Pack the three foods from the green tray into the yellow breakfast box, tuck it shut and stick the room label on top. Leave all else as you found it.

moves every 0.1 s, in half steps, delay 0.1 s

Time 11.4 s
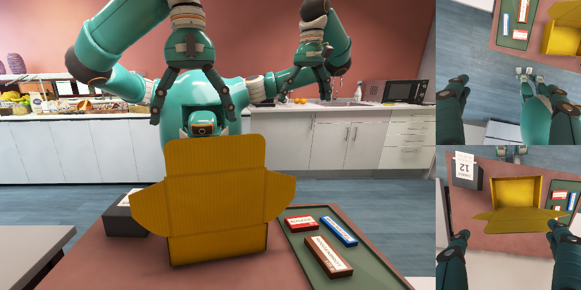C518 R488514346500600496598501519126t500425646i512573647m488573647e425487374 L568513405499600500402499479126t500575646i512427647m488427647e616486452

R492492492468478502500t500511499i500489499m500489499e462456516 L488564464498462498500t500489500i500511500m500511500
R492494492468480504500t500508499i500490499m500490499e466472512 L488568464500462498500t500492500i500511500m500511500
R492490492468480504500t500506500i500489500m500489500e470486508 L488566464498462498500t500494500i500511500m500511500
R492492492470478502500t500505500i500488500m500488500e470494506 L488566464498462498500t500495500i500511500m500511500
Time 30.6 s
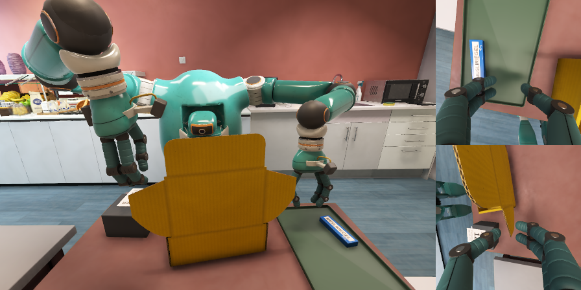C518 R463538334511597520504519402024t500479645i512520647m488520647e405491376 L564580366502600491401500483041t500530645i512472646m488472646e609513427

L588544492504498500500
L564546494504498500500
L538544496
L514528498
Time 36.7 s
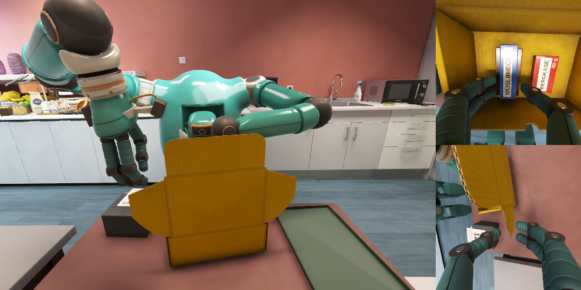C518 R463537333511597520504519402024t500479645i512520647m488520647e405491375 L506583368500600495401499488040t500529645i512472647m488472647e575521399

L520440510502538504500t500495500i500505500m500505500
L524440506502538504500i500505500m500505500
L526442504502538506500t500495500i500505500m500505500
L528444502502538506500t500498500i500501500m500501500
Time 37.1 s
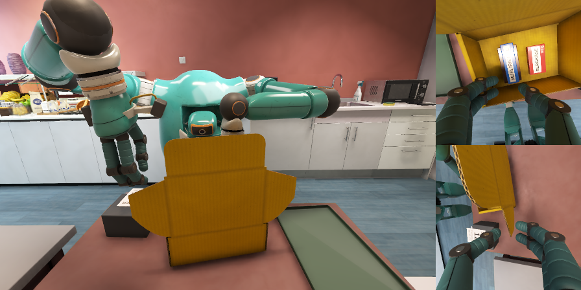C518 R463538333511597520504519402024t500479645i512520647m488520647e405491375 L509572370496600496401496512032t500525645i512476647m488476647e580516401

L530444500502538506500t500495499i500504499m500504499
L532444498502538506500t500499500i500501500m500501500
L532446494502538504500t500496499i500504499m500504499
L532446490502538504500t500499500i500501500m500500501
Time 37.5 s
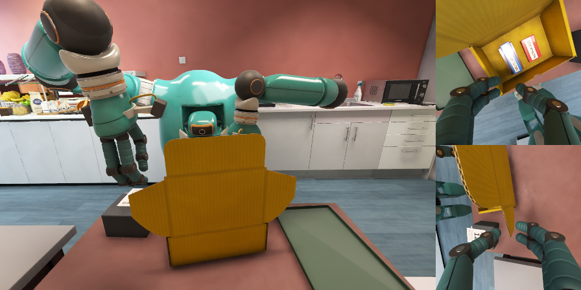C518 R463538334511597520504519402024t500479645i512520647m488520647e405491375 L516559371490599499409491540024t500521645i512479646m488480646e587510405

L532450482502538506500t500496499i500503499m500503499
L534454474502538506500t500502501i500499501m500499501
L536458466500538504500t500502501
L536460458500538504500
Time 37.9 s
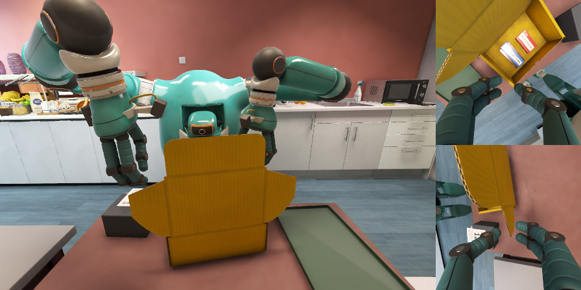C518 R463538334511597520504519402024t500479645i512520647m488520647e405491375 L523548367486599504424487564020t500519645i512481646m488481646e590505407

L536464454502538504500
L534470450502540506500
L532476446500540506500e476482486
L530484442500538504500e470470484
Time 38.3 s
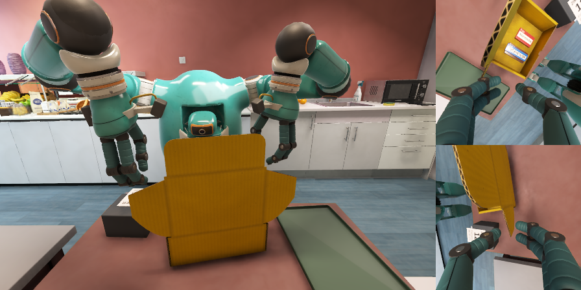C518 R463538334511597520504519402024t500479645i512520647m488520647e405491375 L531540358484598510446483583024t500521645i512480647m488480647e587503405

L528490444500536504500e464474480
L524496448500532504500
L514496468500520502500
hold
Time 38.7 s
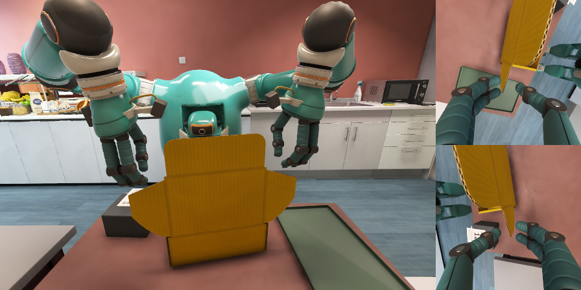C518 R463538333511597520504519402024t500479645i512520647m488520647e405491375 L537537346483597515471481594024t500521645i512480647m488480647e580498401

hold
hold
R512512504 L488516506
R520526510 L478532512
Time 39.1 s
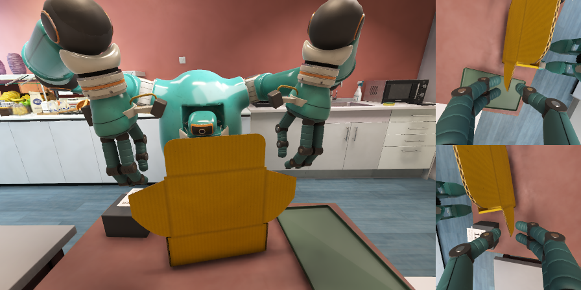C518 R463537334511597520504519402024t500479645i512520647m488520647e405491376 L537537345484597516474480594024t500521645i512480647m488480647e579498401

R518538512 L482542512
R510538510t500503500i500496500m500496500 L490540510t500496500i500505500m500505500
R504538508t500504500i500495500m500495500 L494538506t500495500m500506500
R502532506t500504500i500495500m500495500 L494530504500498500500t500495500i500506500m500506500
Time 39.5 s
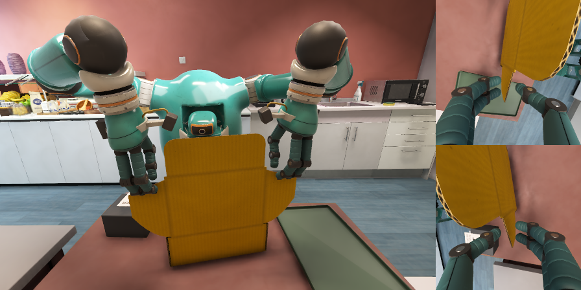C518 R467545336511597520504519402023t500480645i512519647m488519647e405494375 L534545347484597515473481594022t500520646i512481647m488481647e580502401

R502518504500510502500t500504500i500495500m500495500 L496518504500488500500t500495500i500506500m500506500
R500506502502520504500t500504500i500495500m500495500e498492502 L498506504502480498500t500495500i500506500m500506500
R500500502502516502500t500504500i500495500m500495500 L500500502502484498500t500495500i500506500m500506500
Rt500504500i500495500m500495500 L500500500502494500500t500495500i500506500m500507499
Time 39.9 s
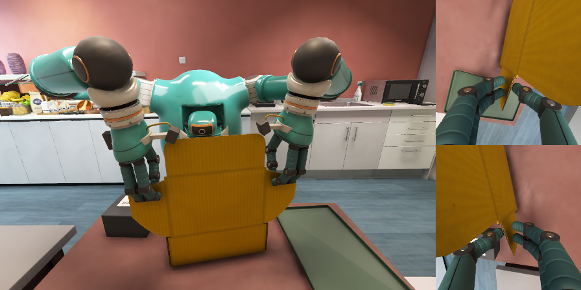C518 R467549336511597519497520402011t500485645i512513647m488513647e405496375 L533549348483598515466480592008t500513645i512488647m488488647e581504401

Rt500504500i500495500m500495500 Lt500495500i500506500m500502499
Rt500504500i500495500m500500499 Lt500496498i500503498m500504498
Rt500501499i500499499m500498499 Lt500491495i500506496m500509496
Rt500505498i500496498m500494498 Lt500485492i500509495m500515494
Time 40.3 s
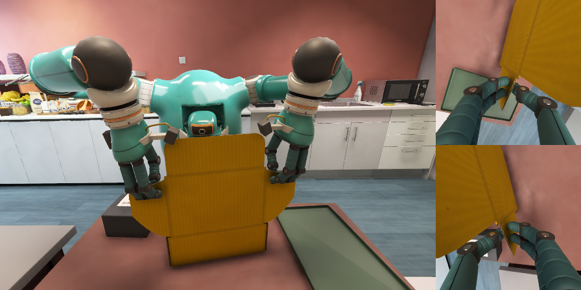C518 R467549337512597520494520402003t500488646i512507647m488510647e404495375 L533549348483597515463480591001t500510646i512494647m488490647e581504401

Rt500511495i500493496m500488496e500512498 Lt500484492i500510495m500515493
Rt500515493i500490495m500486494e500526496 Li500509496m500515493
R500500500e502536496
Rt500515493i500491496m500486494e504538494 Lm500514494
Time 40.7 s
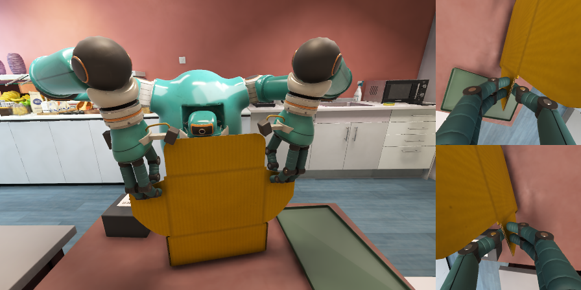C518 R467549337512597520494520402000t500490645i512504645m488508646e404500374 L533550348483597515463480591000t500509645i512495645m488492647e581504401

Re504538496
R500500500e506538496
R500498500500504500500e506534498 L500498502500496500500
R500500504502516500500e498522500 L500500504504484500500
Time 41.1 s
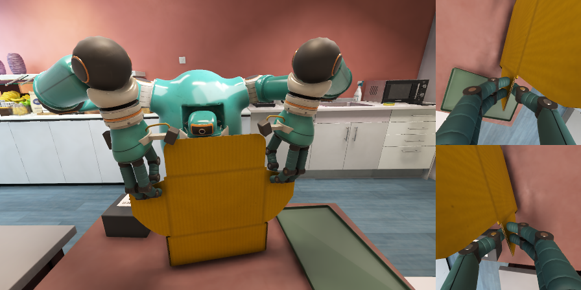C518 R467549337512597520494521402000t500491645i512504645m488508646e405506374 L533549348483597515463480591000t500509645i512495645m488492647e581504401

R500500506506530500500 L498500506506470502500
R500500508508536500500 L498500508506464504500
R500500510506536500500 L498500510506464504500
R500498510506536498500 L496498508506464504500
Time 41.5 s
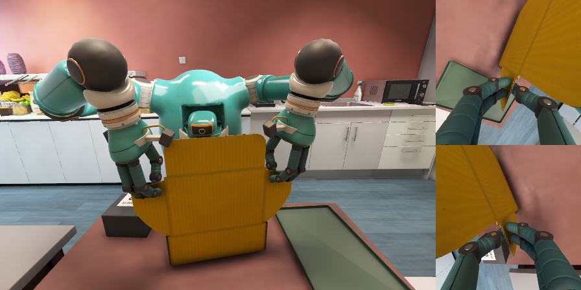C518 R467549338515597521476524406000t500490645i512504645m488508647e403509374 L533550349479597514448477582000t500509645i512495645m488491647e584505403

R502500510508538496500 L494500510506464506500
R502500508508538496500 L494500508506464508500
R504500510506536496500 L494500508506464508500
R506500510504536494500 L494500508504464508500t500484492i500507497m500515493
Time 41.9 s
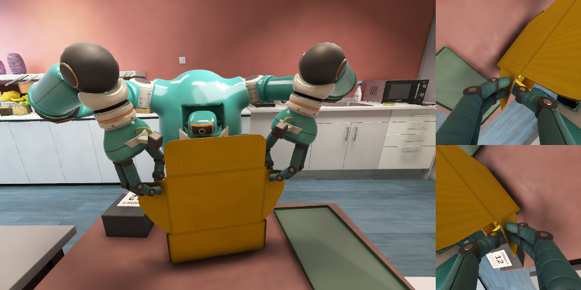C518 R467549339523595520452529417000t500490645i512504645m488508647e399511376 L532550351472595512429471564000t500509645i512496645m488491647e588506406

R506500510506536494500 L492500508504464508500
R506500510506536494500 L492500508504464508500
R508502508504536492500 L492500506502464508500
R508502508502536492500 L490500506502462508500
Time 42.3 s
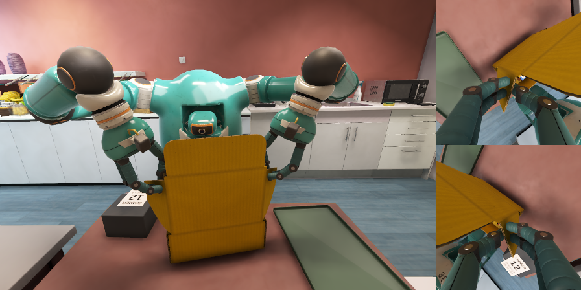C518 R468549341531594517433534434000t500490645i512504645m488508646e393512378 L531550352465594506416466542000t500509645i512495645m488492646e592507409

R508502508502536492500 L490500504500464508500
R510502508502536492500 L490500504500464510500
R510502508502536492500 L490500504500464510500
R512502508502536490500 L490500504498464510500
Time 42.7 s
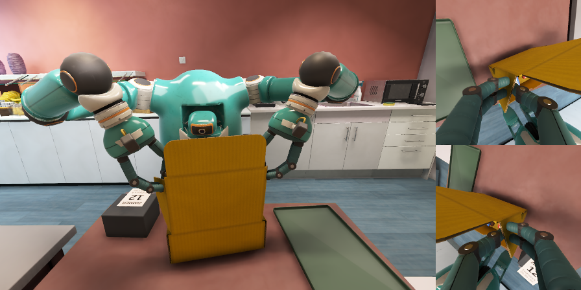C518 R469549343539592509419539455000t500490645i512504645m488507646e387513381 L529550353460591496410461517000t500509645i512494645m488492646e597508413

R512502506500536490500 L488500502496464508500
R512502506498536492500 L488500502496464508500
R512504508496536494500t500516492m500489495 L488500504496464506500t500483491i500509496m500513495e516490516
R512504510494534494500 L488502506492464504500e514486516
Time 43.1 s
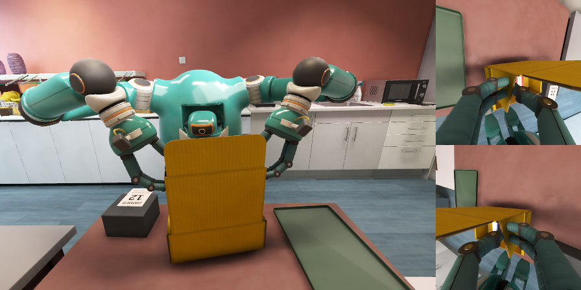C518 R471549344545589497413544478000t500490645i512505645m488507646e382514384 L527550354458589483410456493000t500509645i512494646m488492646e601508418

R510506514490532494500 L486504510488468504500
R506512526480524490500 L488510522480478504500
R502518538472512488500 L488516536470488504500
R498524544470498488500 L490520542466500504500
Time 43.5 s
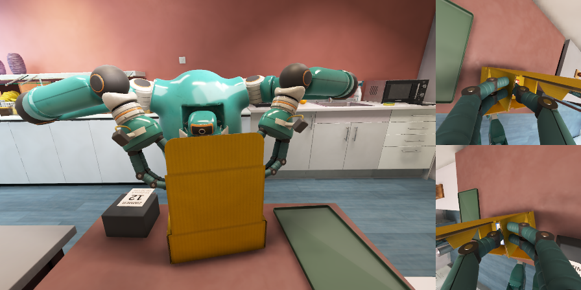C518 R472549347546586479412547495000t500490645i512506645m488507646e376513387 L525550356462586466415454477000t500510646i512493645m488492646e605506422

R496528544468490488500 L492526542464510502500
R496532540468486490500 L494530540464514500500
R496536538468482492500 L494532538466516498500
R496538536468480494500 L496536534468518496500
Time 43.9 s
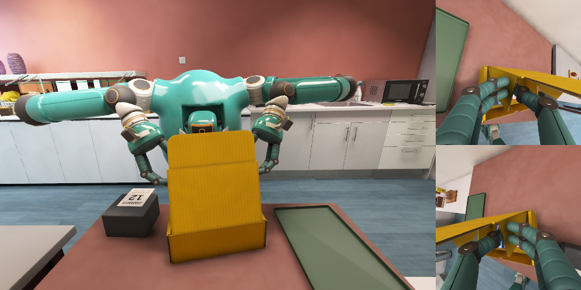C518 R470553355553575461416550481000t500489646i512506645m488507646e366516396 L524554365461575446414450492000t500511646i512493645m488493646e612509432

R496540532468480496500 L496536530468518494500
R498540528470484496500 L496538526470516494500
R500540524472486496500t500517490m500490496 L496536522472516496500t500481490i500509498m500512495e510568542
R504536520476486498500 L490532518476514498500e502610550
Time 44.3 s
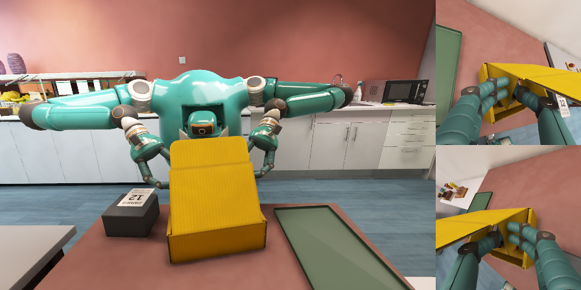C518 R468560362560563451420545460001t500489646i512506645m488507646e359522405 L523561372459563434411456513001t500511646i512493645m488492646e615517440

R504530516482488498500e492556534 L490526512480510498500e486646562
R506526512484490496500e494572540 L496522506482508500500e474646574
R506526510484492496500e498574544 L500522504482506500500e472614572
R504530510482492498500e500572550 L500526506480506498500i500513495e472586568
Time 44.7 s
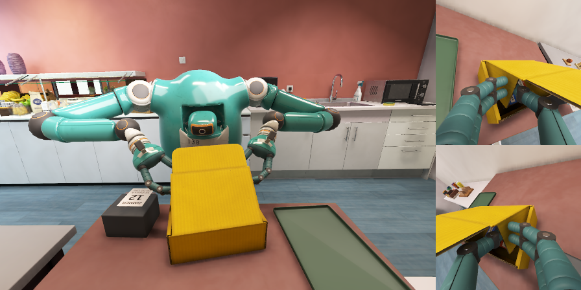C518 R467565365564554445423538449002t500488645i512507645m488507646e357533413 L523566375457554428411461525002t500511646i512491646m488492647e613543453

R504538514476488496500e502588572 L498534510474508496500e470576578
R504540514478490496500e510604592 L498534510476508496500e468566578
R502520506492494500500e514566554 L498514504490506498500t500480489i500511496e480536538
R504492494510496502500e510508492 L498488494508504500500e496502484
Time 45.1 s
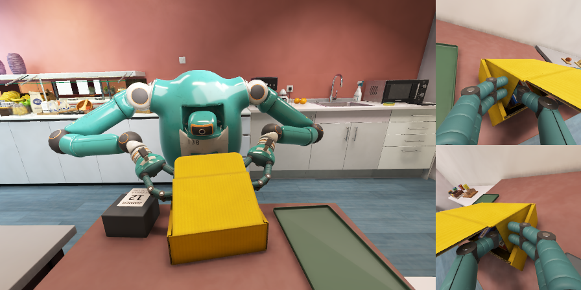C518 R467571368567543439426531440003t500487645i512507645m488507646e357552428 L523573378456544422411469533002t500511646i512492646m488491647e606561468

R506474484526498506500e506462438 L498470484524502502500e506480440
R508462478532500508500t500519491m500491497e508440414 L498458478534500504500e510460414
R508460476534500510500 L498454476536500502500
R506464478532500508500t500513494i500492497m500494498 L500460478532502502500t500487494i500508497m500508497
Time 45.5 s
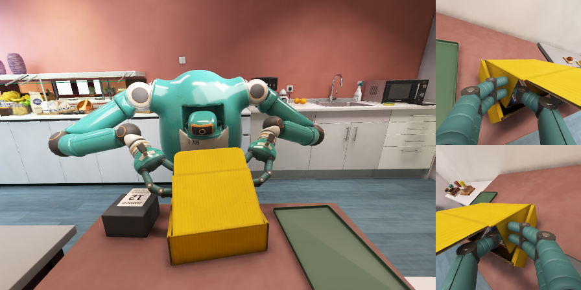C518 R467566365564554445424536446002t500488645i512507645m488507646e360549419 L524567375457554428411464527002t500511646i512491647m488491647e606558459

R506474484522500506500t500502499i500498499m500498499 L500472484522502502500t500497499i500502499m500502499
R504486490512498502500t500498501i500501500m500501500 L498484490512502502500t500501500i500499500m500499500
R502494496t500496500i500502500m500502500 L498492496t500503500i500498500m500498500
Rt500496500i500503500m500503500 Lt500504500i500497500m500497500
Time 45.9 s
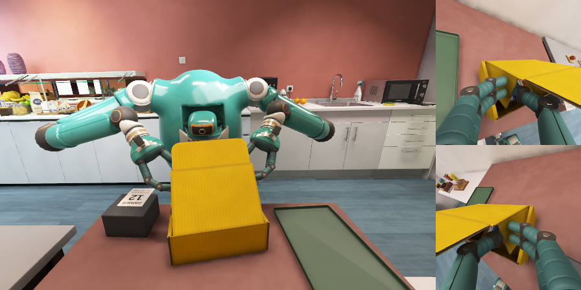C518 R468561362560566455421541454004t500488646i512508646m488508646e363540408 L524561372457566438411459519004t500511646i512490647m488490647e607550446

Rt500495500i500505500m500506500 Lt500506500i500496500m500495500
Rt500498500i500506500m500507500 Li500496499m500494499
Rt500499500m500506500 Li500496499
R500502500m500503501 Li500498499
